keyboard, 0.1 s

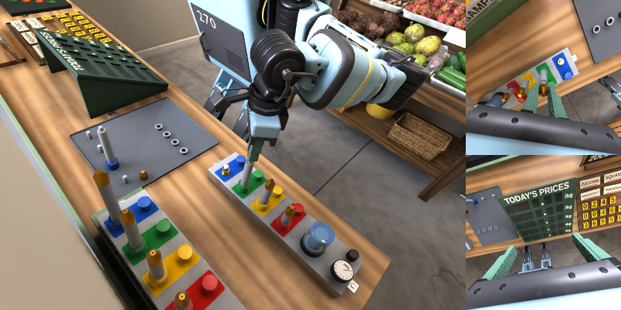R -381 201 837, 0 100 0, -69 0 72, 110. L 93 402 384, 0 100 0, -1 0 100, 19. Base. Camera 575, 9 73 67, 99 -12 0

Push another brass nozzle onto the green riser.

L> f2 w1 x8
